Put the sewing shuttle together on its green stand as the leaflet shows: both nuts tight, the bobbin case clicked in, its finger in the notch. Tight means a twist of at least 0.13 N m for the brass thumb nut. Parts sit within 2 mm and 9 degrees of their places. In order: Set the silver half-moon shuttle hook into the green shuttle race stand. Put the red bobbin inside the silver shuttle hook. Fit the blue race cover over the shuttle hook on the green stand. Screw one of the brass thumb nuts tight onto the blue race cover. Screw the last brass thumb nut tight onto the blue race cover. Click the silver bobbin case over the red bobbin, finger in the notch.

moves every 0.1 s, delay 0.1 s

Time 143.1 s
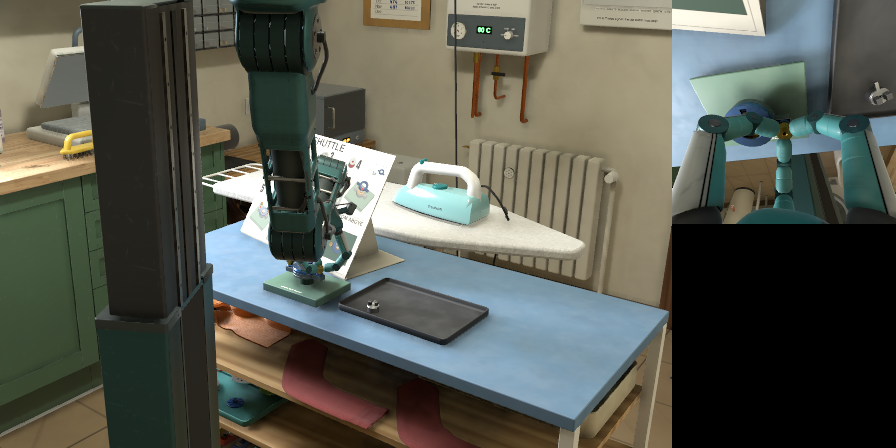C519 R496658637500600500525500403015t500485636i514508636m486508636e490608555

hold
Rt500499500i501501500
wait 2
R500500500500477500500
R500500500500454500500
R501500501500446500500
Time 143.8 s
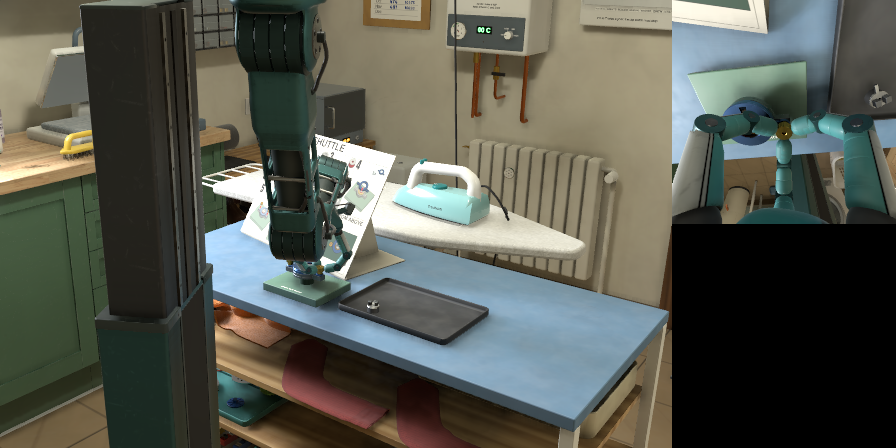C519 R496659637500600500538500407019t500483636i516509636m485509636e491608556

R501500501500449500500
R500500500500468501500
R500499501500489501500
Rt500499500
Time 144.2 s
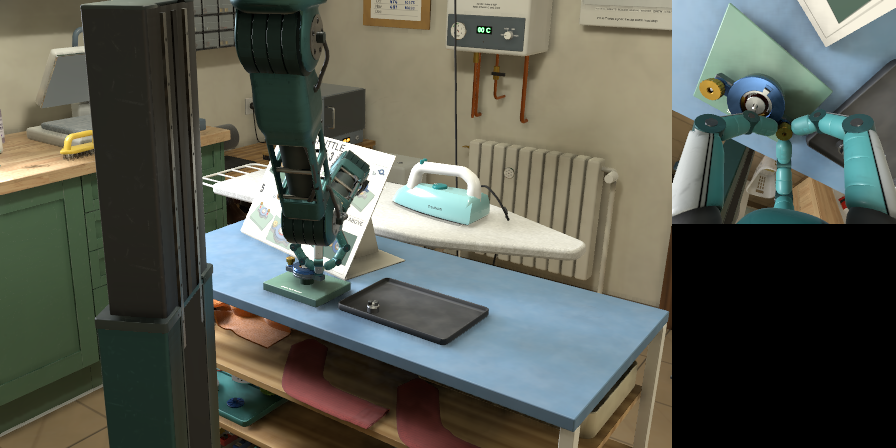C519 R496659637500600500587500451019t500483636i516509636m485509636e495604565

Rt500502500i498499500m502499500
Rt500504501i496498500m504498500
hold
Rt500499500i499500500m501500500
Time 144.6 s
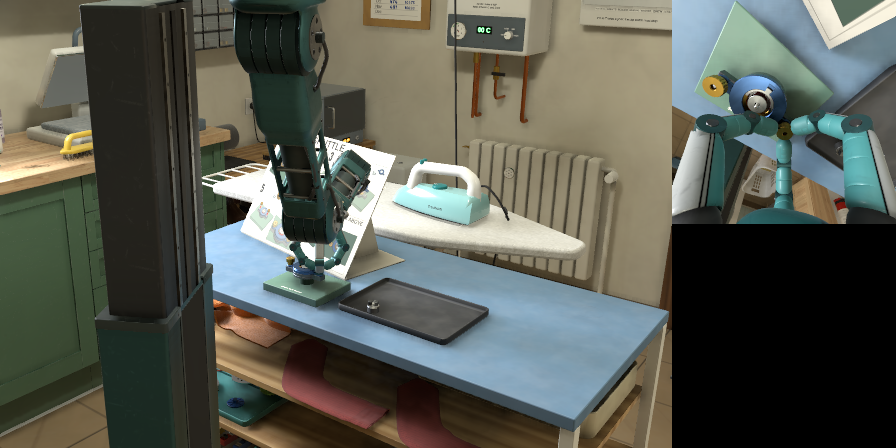C519 R496659637500600500588500453017t500484636i515509637m486508636e495604565

Rt500505496i492495494m508495494
Rt500511491i484491487m516491487
R500500500500504500500t500515489i480488482m520488482
R500500500500523500500
R500500500500543499500
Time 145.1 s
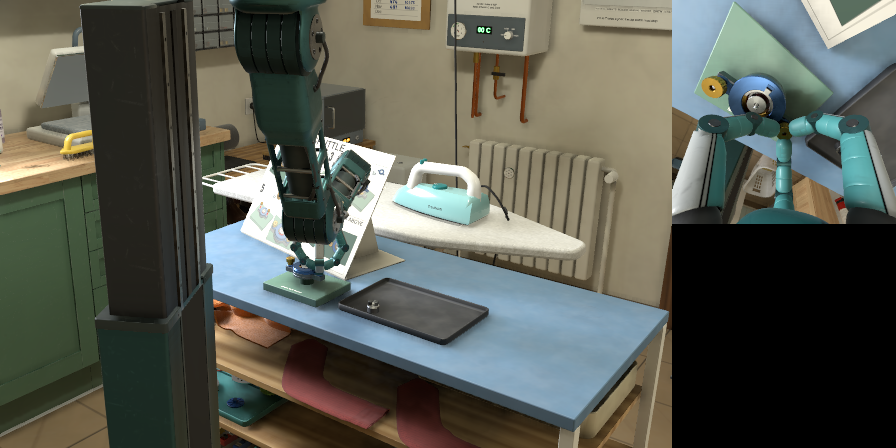C519 R496659637500600500587500451013t500485635i513508636m487508636e495604565

R500500499500553499500
R500500499501552500500
R500500500501533501500i481489483
hold
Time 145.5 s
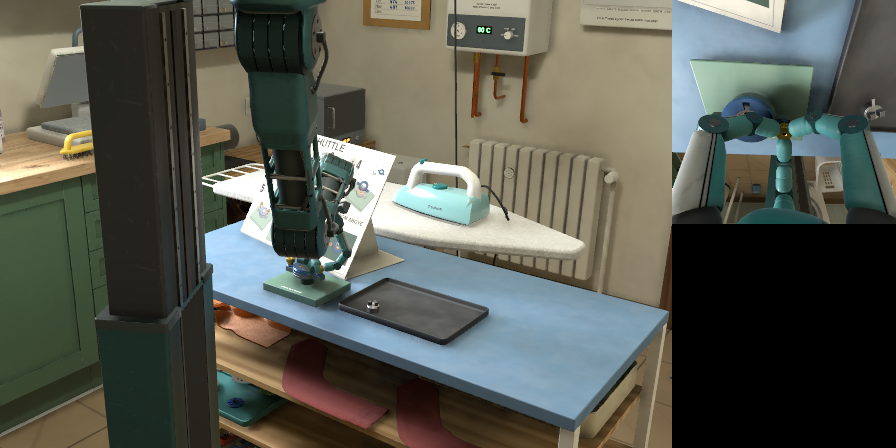C519 R496659637500600500535500406013t500485636i513508636m487508636e491608556

R500501500500503500500
hold
hold
Rt500511492i485492488m516491487
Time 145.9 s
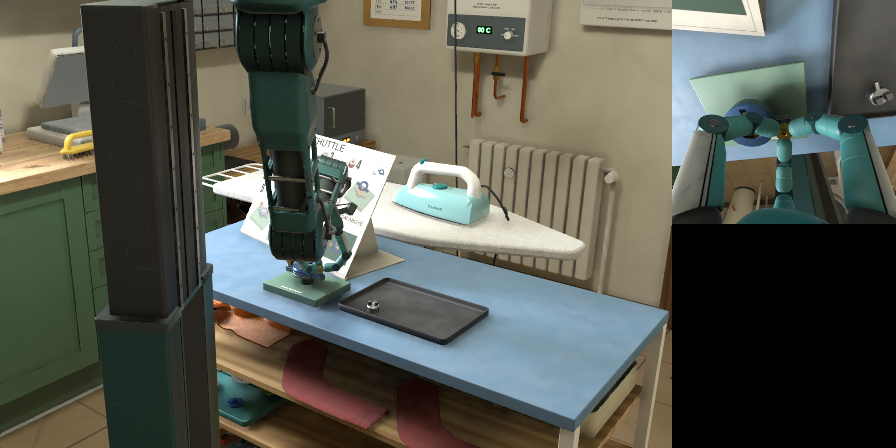C519 R497658637499600500525500403013t500485636i513508636m487508636e490608555

Rt500504497i494497496m506497496
Rt500499500i500500501m500500501
Rt500498500i501501500m499501500
Rt500498500i502501500m498501500
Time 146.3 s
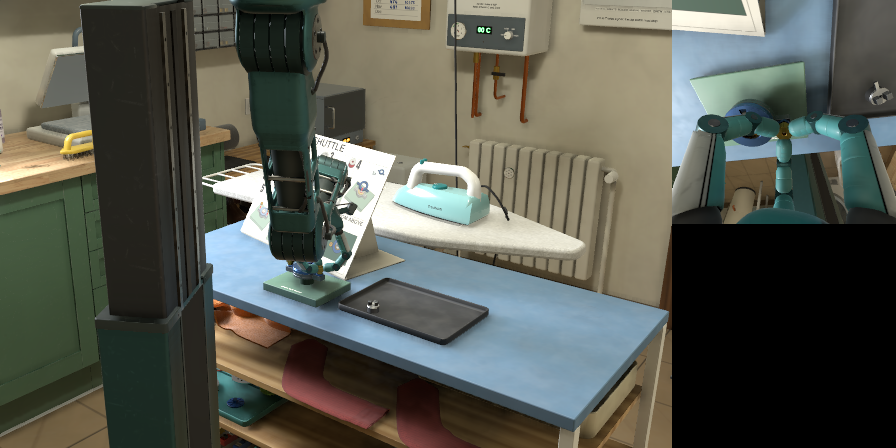C519 R497658637499600500525500403016t500484636i514508637m486508637e490608555

Rt500498500
Ri501501500
hold
hold
R500492499t500495500i505503500m495503500
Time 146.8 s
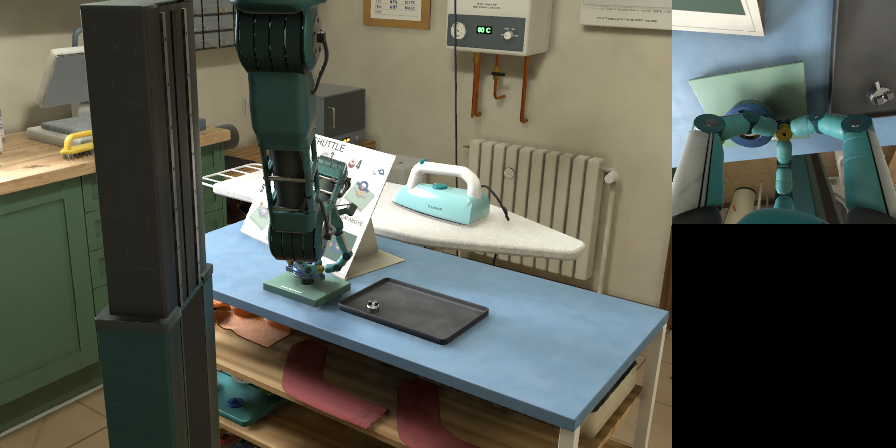C519 R496659637499600500524500403019t500482636i516509636m484509636e490608555

R502484498t500493501i506503500m494503500
R508477494500496500500
R516475489500492500500
R530483479500485500500
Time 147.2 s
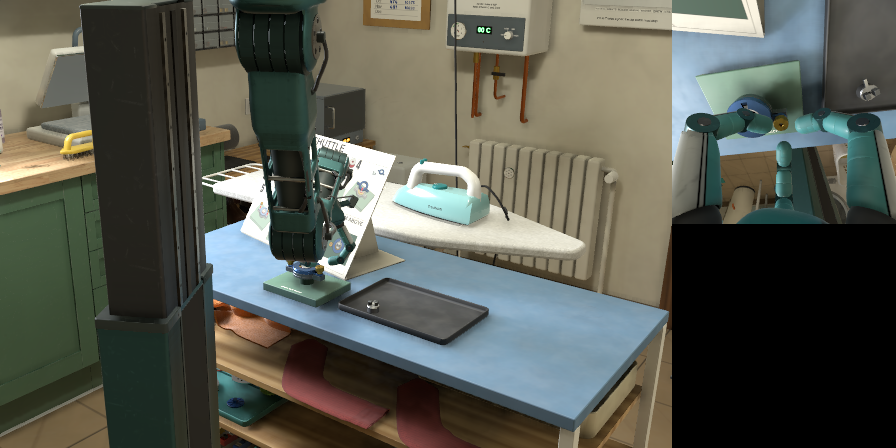C519 R498653636500600500527500404031t500476636i520512636m480512636e491608555

R542494470499478500500
R546505467499474500500
R543514469500474500500
R532524477500479500500
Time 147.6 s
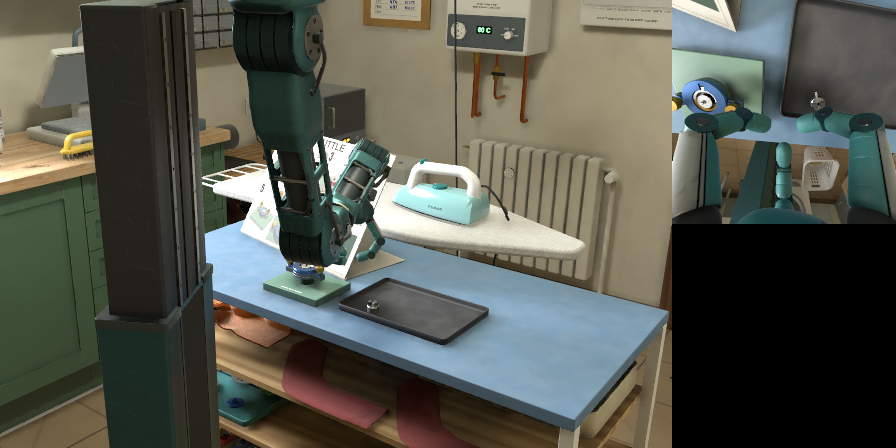C519 R516650623500600500558500418033t500475637i521512636m479512636e498609551

R519529487500484500500
R509526494500491499500
R503519498500496499500
R501510499
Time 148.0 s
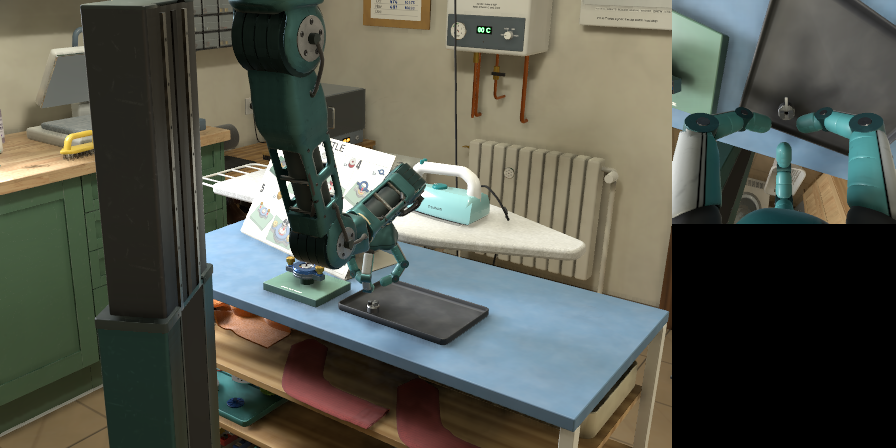C519 R524661617499600500573501432033t500475637i521512636m479512636e500608551

hold
hold
hold
R500506500
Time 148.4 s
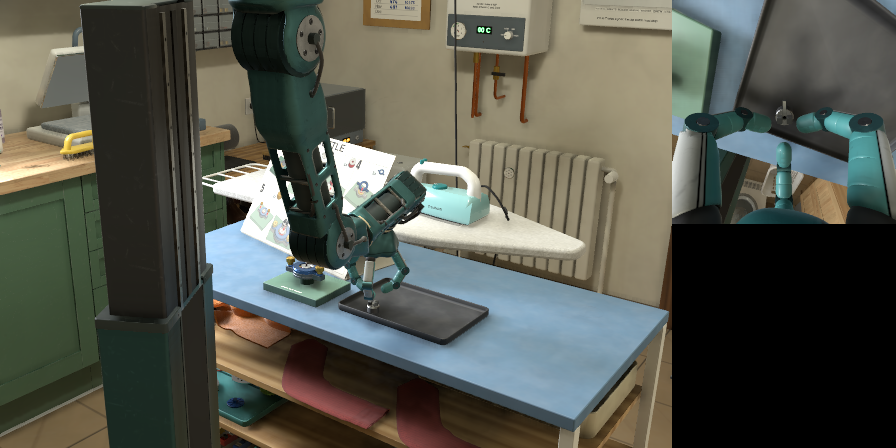C519 R524663617500600500573501432033t500475637i521512636m479512636e500608551

R501512500499499500500
R501514499
R500513500500500500500
R500511500
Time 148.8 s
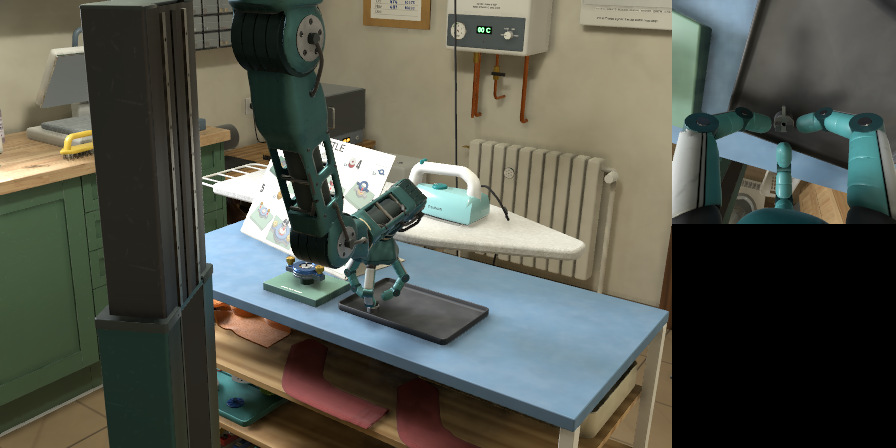C519 R524668617500600500574500433033t500475637i521512636m479512636e501608551

R499507499
R500503500
hold
R500500500
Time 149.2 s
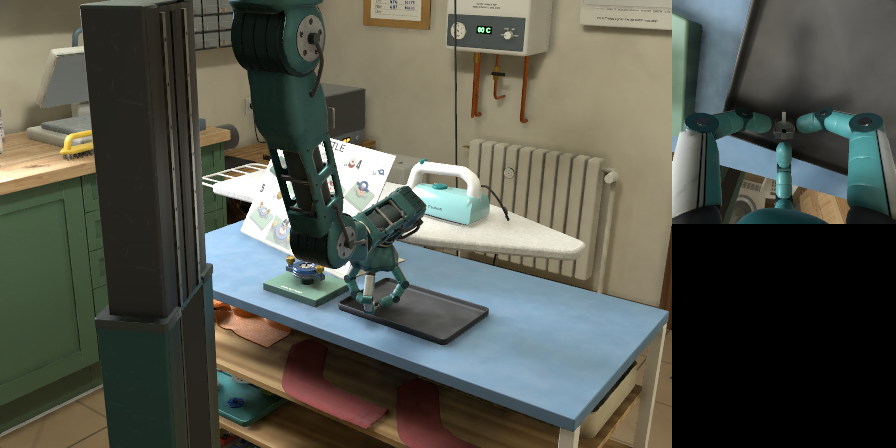C519 R524670617500600500574500433033t500475637i521512636m479512636e501608551

Rt500504500i498499500m502499500
Rt500506500i496498500m504498500
Rt500506500i496498500m504498500
Rt500504500i496498500m504498500
Rt500503500i496498500m504498500
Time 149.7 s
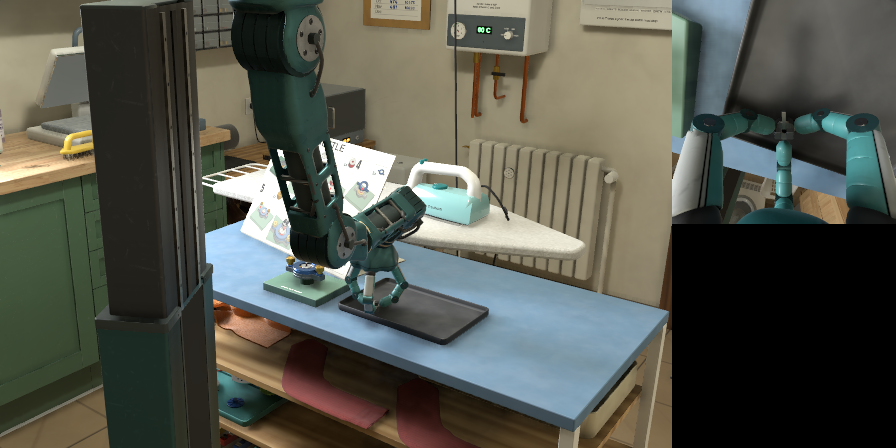C519 R524670617500600500574500433025t500481637i518511636m482511636e501608551

Rt500503500i496498500m504498500
Rt500499499i499500499m501500499
Rt500501498i496498497m504498497
Rt500502498
Ri495497498
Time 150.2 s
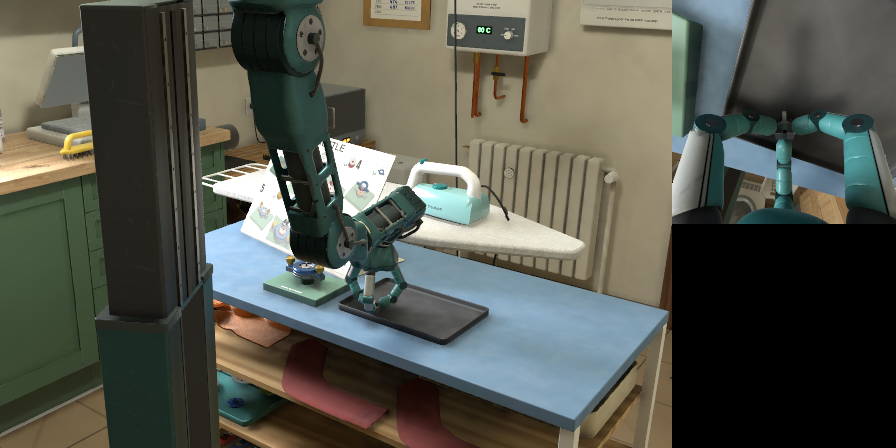C519 R524670617500600500574500433020t500482636i516509636m484509636e501608551

Rt500503499
Ri496497498
Rm504497498
hold
R500498500
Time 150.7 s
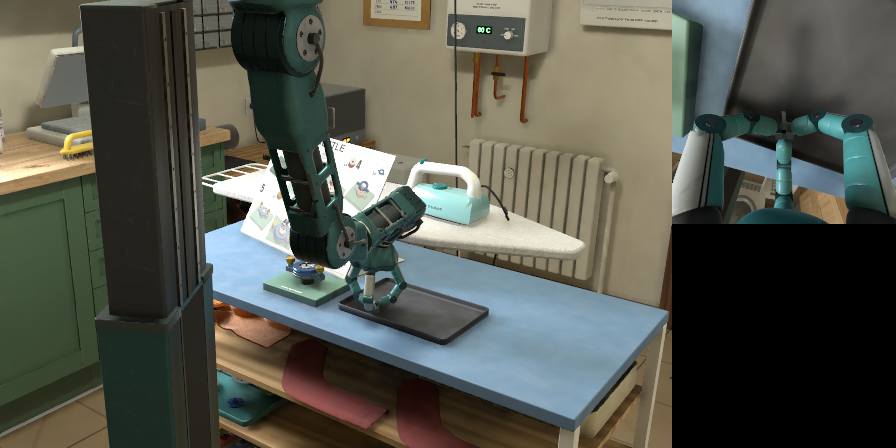C519 R524670617500600500574500433019t500482636i516509636m484509636e501608551

R500494500
R499486501
R498477502500501500500t500503498i495497497m505497496
R494469505500504500500t500504498i494496496m506496496
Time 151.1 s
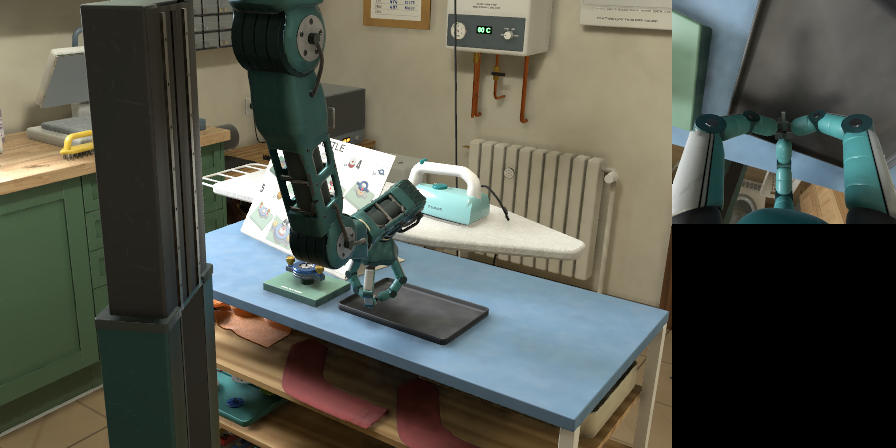C519 R524666617500600500574500433019t500483636i516509636m484509637e500608551

R489463509500508500500
R480463517500511500500t500505497i493496495m507495495
R470469524500513500500i492495495m508495494
R462479530500515500500
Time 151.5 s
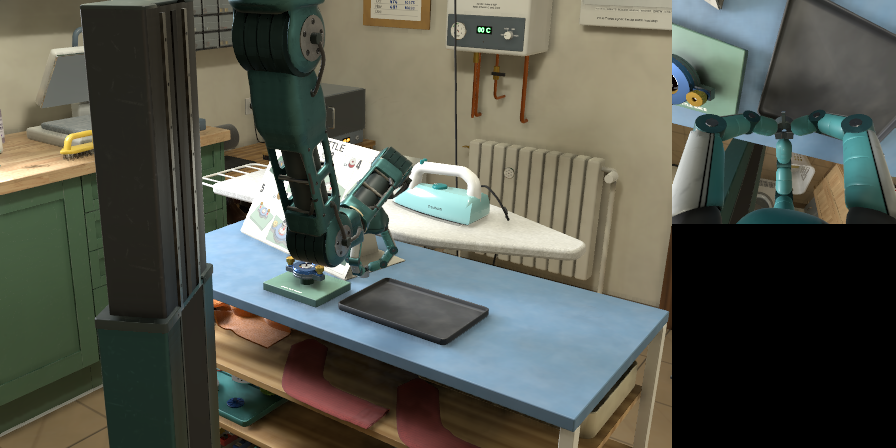C519 R517650623500600500564500423019t500483636i516509636m484509636e499608552

R458489533500516500500
R458497533500515500500
R459503532500513500500
R466508527500511501500
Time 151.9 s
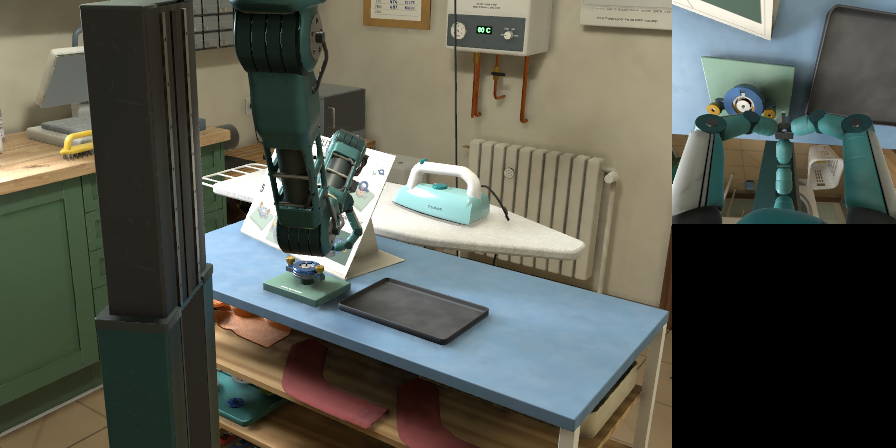C519 R499647637501600499545499411019t500483636i516509636m484509636e493607559

R474512520501508501500
R485515512501504500500
R493514505501502500500
R498509501m508494494
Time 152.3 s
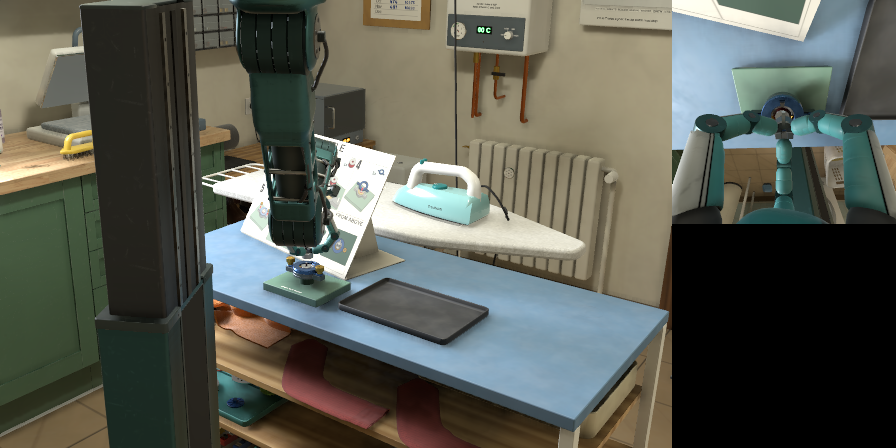C519 R489652645500600499536499407019t500483636i516509636m484509636e489605564

hold
hold
hold
hold
R500501500500499500500m508494494
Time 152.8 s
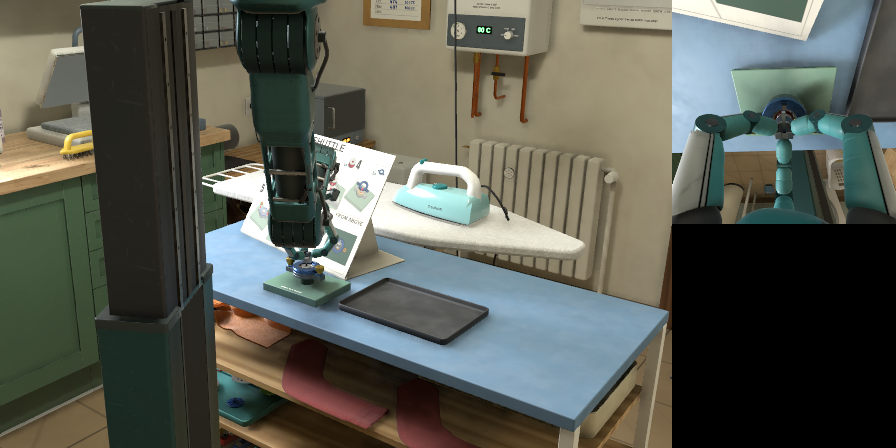C519 R489654645500600500536500407019t500483636i516509636m484509636e489605563

R500503500m508494494
R500504500i492495494m508494493
R500504499i492495494m508494493
R500504499i492494494m508494493
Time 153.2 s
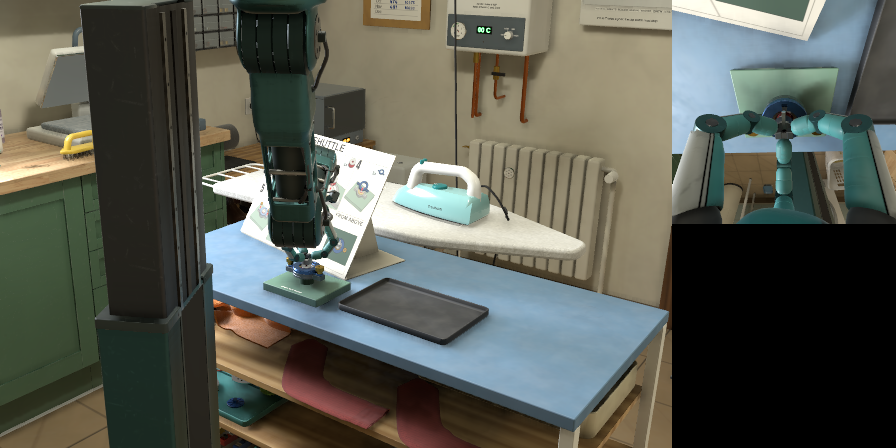C519 R489655645500600500536500407019t500483636i516509636m484509636e489605563

R500504500i492494495m508494494
R500504500i492494495m508494494
R500504500i492494494m508494493
R500505500i492494494m508493493
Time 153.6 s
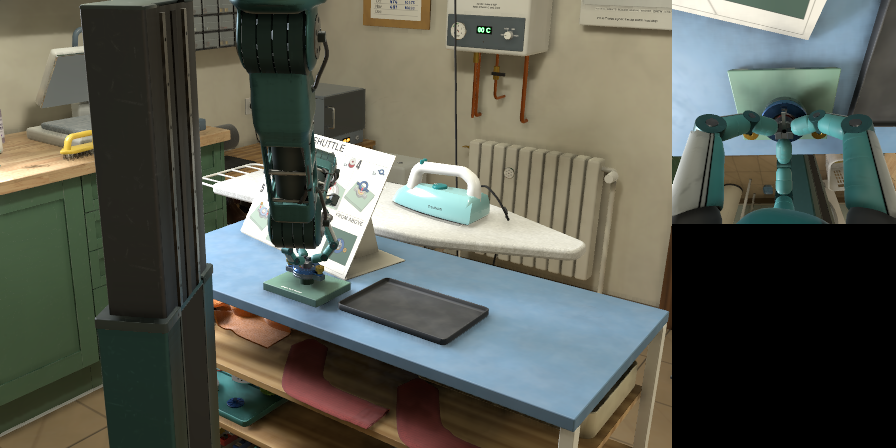C519 R489657645500600500536500407019t500483636i516509636m484509636e489605563

R500505500i492494494m508493493
R500504500i492494494m508493493
R500504500i492494494m508493493
Ri492494494m508493493
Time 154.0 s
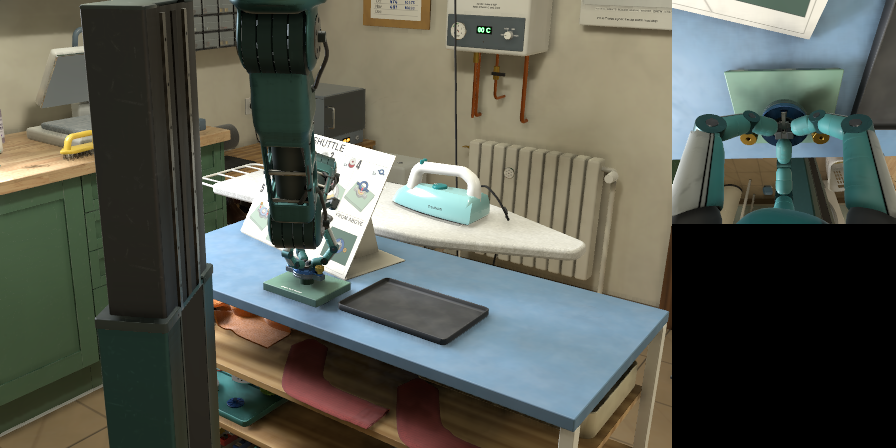C519 R489659645500600500537500407019t500483636i516509636m484509636e489605563

Ri492494494m508493493
Ri492494494m508493493
Ri492494494m508493493
Rt500504498i494496496m506495495
Rt500501500i498498499m502498499
Rt500499500i501500500m499500500
R500501500t500498500i501501500m499501500
Rt500498500i502501500m498501500
Rt500497500i503502500m497502500
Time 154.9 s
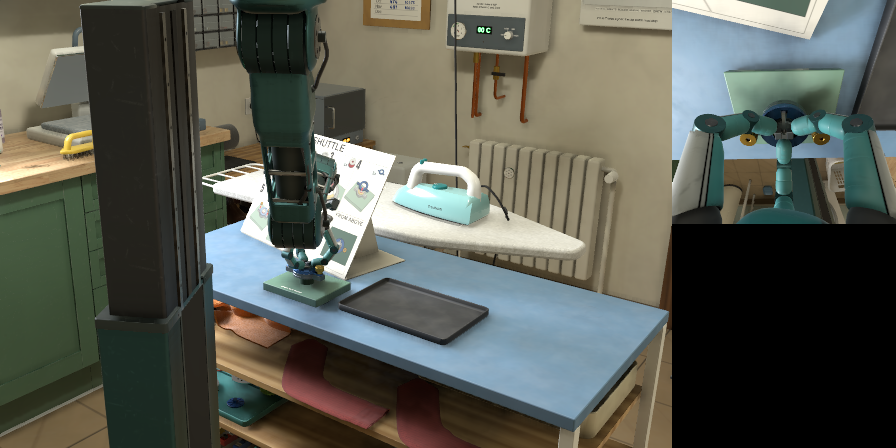C519 R489659645500600500536500407021t500481636i516509636m484509636e489605563

Rt500497500m497502500
Rt500497500i503502500m497502500
R500500500i502501501
R500496500i502501501m498501501
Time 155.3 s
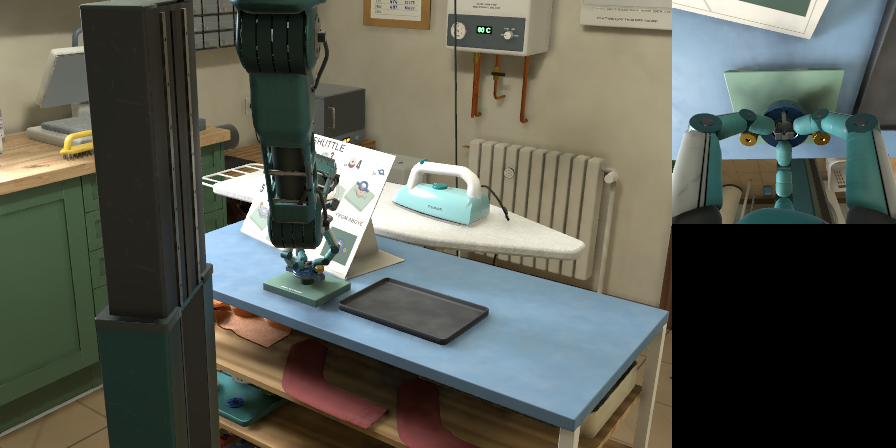C519 R489659645500600500537500407026t500479636i519511636m481511636e489605563

R500492499m499500501
R500490499i500500501m501500500
R500491500i499500500
R500495500
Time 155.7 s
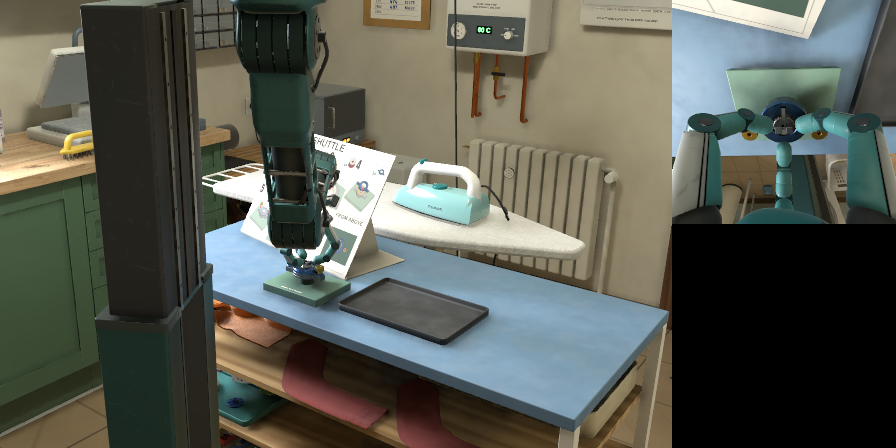C519 R489656644500600500536500407029t500478636i520512637m480512636e489606563

hold
hold
Rt500502501i497498500m502499501
Rt500504501i496497500m504498501
R500499500t500504500i496497500m504498500
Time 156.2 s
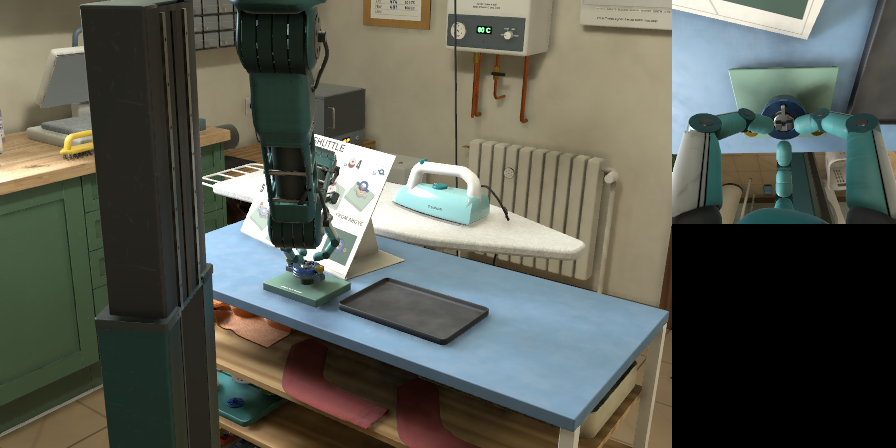C519 R489655644500600500536500407026t500479636i518510637m481511637e489605563

Rt500504500i495497500m505497500
Rt500504500i495497500m505497500
Rt500504500i495497500m505497500
Rt500504500i495497500m505497500
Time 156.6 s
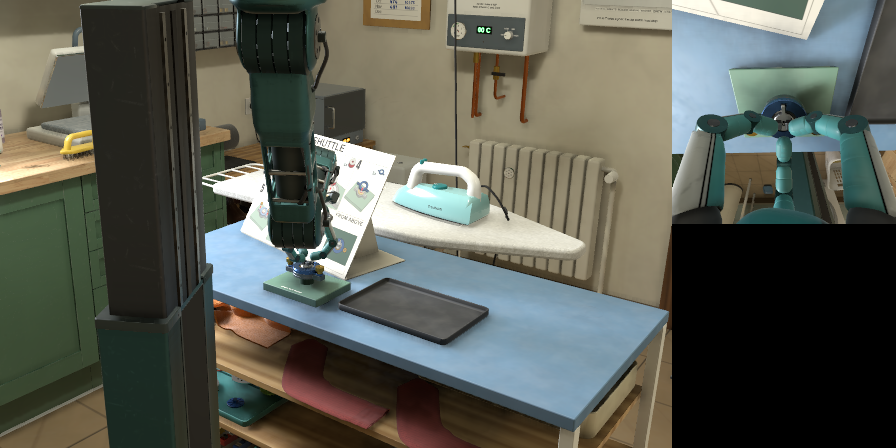C519 R489655644500600500536500407013t500484637i512507637m487507637e489605563

Rt500504500i495497500m505497500
Rt500504500i495497500m505497500
Rt500505500i495497500m505497500
R500502500t500505500
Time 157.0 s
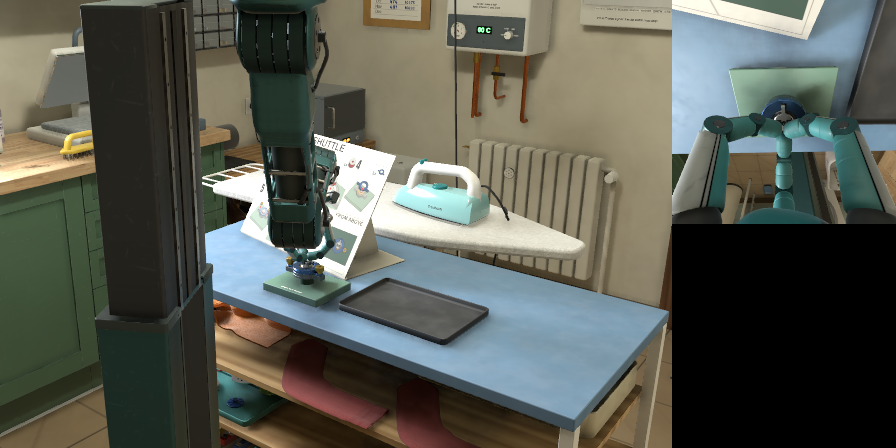C519 R489655644500600500536500407002t500489637i507504637m492504637e489605563

R500504500t500505500i497498499m504498499
R500506500t500501499i496498497m504498497
R500507500t500503498i494497496m506496496
R500510499
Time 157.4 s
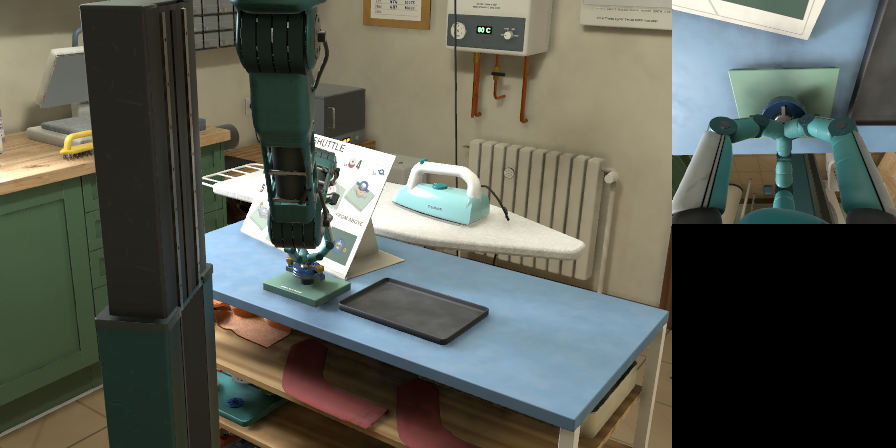C519 R489656645500600501536501407000t500492637i507504638m493504638e489605563

R500512499
R500513499
R500515499t500502499
R500515499
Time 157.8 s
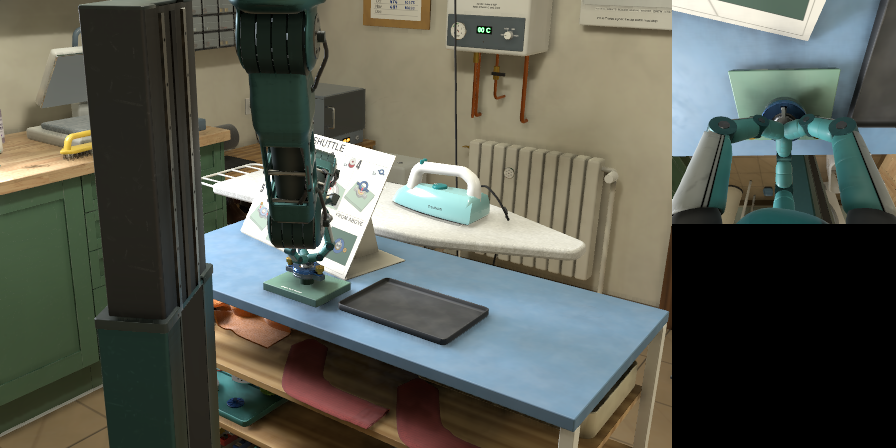C519 R489656645500600502536501407000t500492636i506504636m493504637e489605563

R500516499i495497498m505497498
hold
hold
Rt500501500
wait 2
R500504501t500498501i498499500m502499500
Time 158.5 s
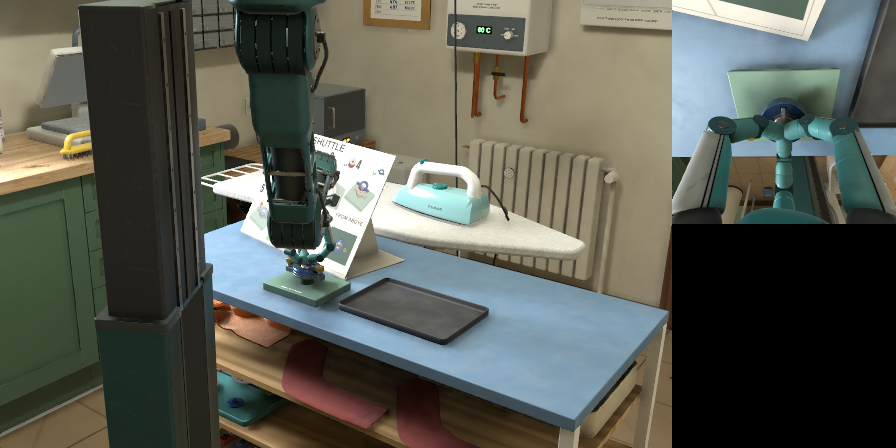C519 R489657645500600502536502407000t500492635i507504636m493504636e489605563

R500504499t500487506i510506505m491505505
R500495496498500500500t500475508i523513508m477513508
R499482490498500500500t500472508i527516508m473515508
R499473483t500476505i523513505m479512505
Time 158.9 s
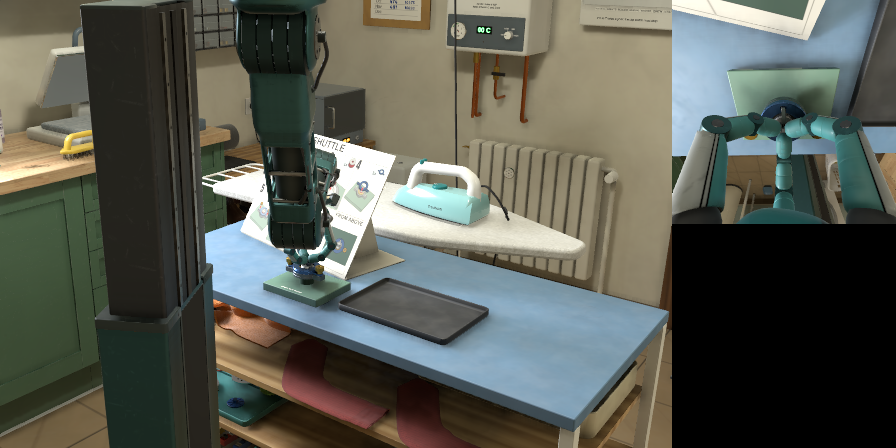C519 R489656644500600500537500407017t500482639i514508639m486508640e489606562

R499471477499500500500t500490501i511506501m490506501
R499478478t500498500i503502500m497502500
R500487484t500502500i499499500
R500494492
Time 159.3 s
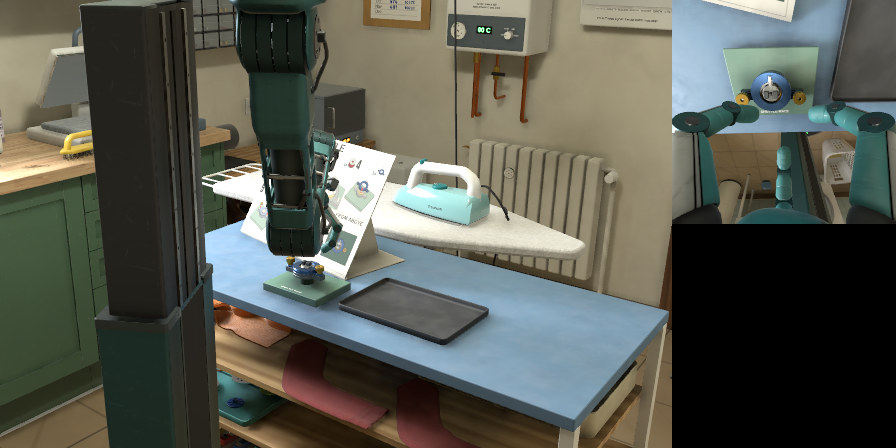C519 R489644635500600499537499407062t500461644i534520644m466519644e489608557

hold
hold
hold
hold
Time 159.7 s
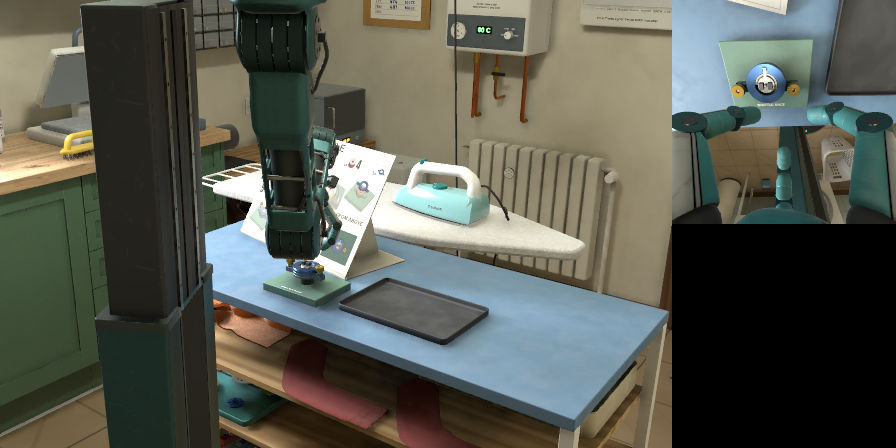C519 R489643634500600498537498407060t500462644i533519644m466519644e489608557

hold
hold
hold
hold
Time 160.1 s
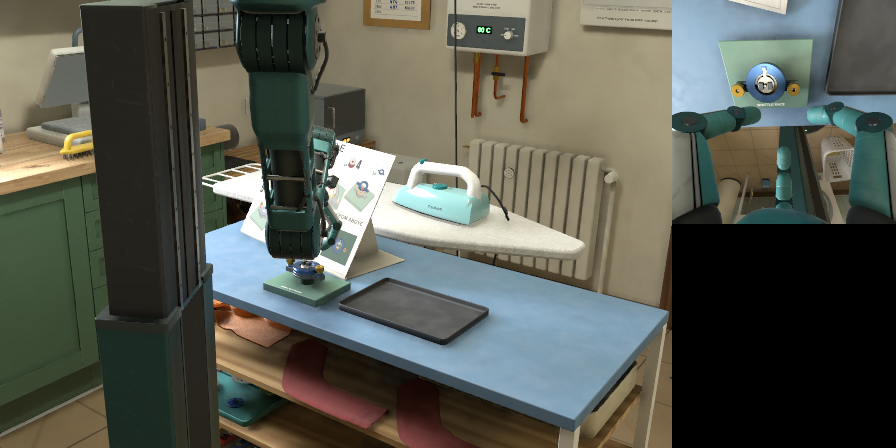C519 R489643634500600498537498407060t500462644i533519644m466519644e489608557

hold
hold
hold
hold
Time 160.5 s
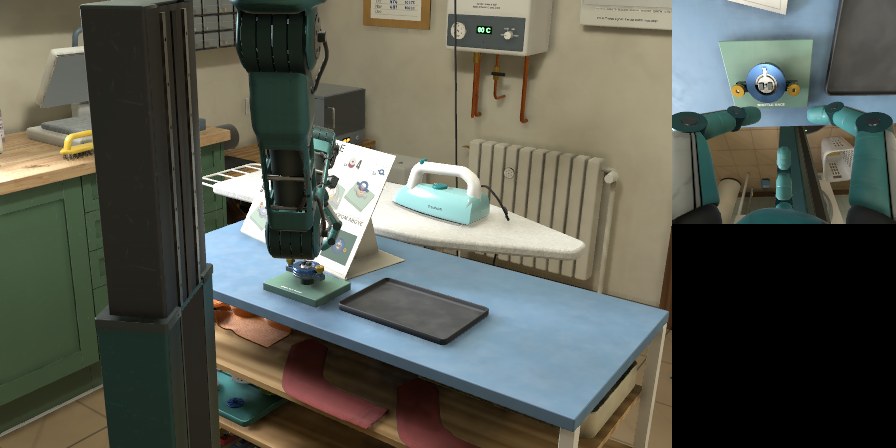C519 R489643634500600498537498407060t500462644i533519644m466519644e489608557

done
